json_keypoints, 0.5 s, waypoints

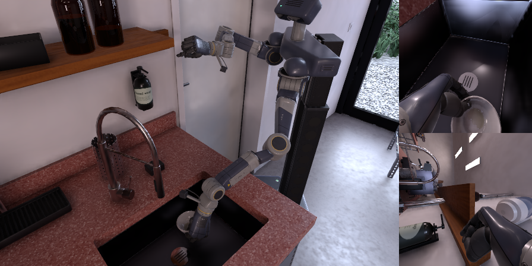R 572 168 1342, 96 7 -27, 13 75 65, 0, tips 21 44 80, 18 47 124, 6 44 74, -10 40 66, -22 39 60. L 514 648 773, 38 -34 -86, -5 -94 34, 0, tips 14 -39 124, 20 -52 125, 6 -51 124, -13 -46 121, -27 -50 109. Camera 418 1282 1705, 5 -82 -57, -100 -5 -2
{"right": {"points": [456.7, 160.1, 1373.8, 570.8, 160.9, 1335.4, 573.4, 175.8, 1348.5], "thumb": [20.9, 44.1, 80.4], "index": [17.6, 47.3, 124.4], "middle": [6.0, 43.6, 74.1], "ring": [-9.8, 40.1, 66.1], "little": [-22.5, 38.7, 59.9]}, "left": {"points": [468.3, 688.6, 876.8, 513.1, 639.0, 776.6, 514.0, 657.7, 769.8], "thumb": [14.4, -39.1, 124.2], "index": [19.7, -52.5, 124.7], "middle": [5.8, -51.1, 124.2], "ring": [-12.7, -46.3, 121.0], "little": [-27.3, -50.0, 109.4]}}

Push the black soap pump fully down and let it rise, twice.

{"right": {"points": [456.6, 159.9, 1373.9, 570.7, 160.7, 1335.5, 573.2, 175.7, 1348.6], "thumb": [20.9, 44.3, 80.4], "index": [17.5, 48.2, 125.0], "middle": [6.0, 43.6, 73.9], "ring": [-9.6, 40.0, 66.4], "little": [-22.0, 38.6, 60.4]}, "left": {"points": [467.7, 688.4, 846.0, 512.6, 638.8, 745.9, 513.5, 657.5, 739.0], "thumb": [16.6, -72.3, 106.4], "index": [19.6, -38.3, 118.3], "middle": [4.9, -42.7, 120.5], "ring": [-12.0, -43.8, 119.5], "little": [-27.0, -50.8, 109.4]}}
